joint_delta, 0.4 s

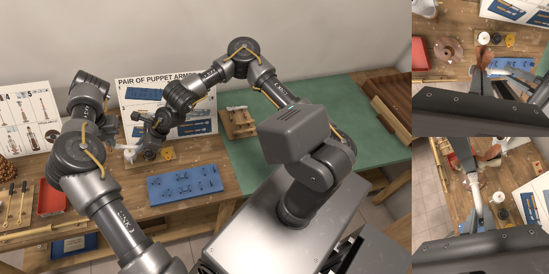R joints 100 16 -104 104 -50 -17 -54, 583 7 217, 42 40 -81, 74 -67 5, 14. L joints 108 0 -116 52 -74 37 102, 641 72 257, -5 -15 -99, -67 -73 14, 2. Torso joints 739. Base. Camera 48 292 1047, 38 -47 -80, -73 -68 5

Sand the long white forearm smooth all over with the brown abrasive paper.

R499504500504504498497486 L498512516521496480508498 B500500500
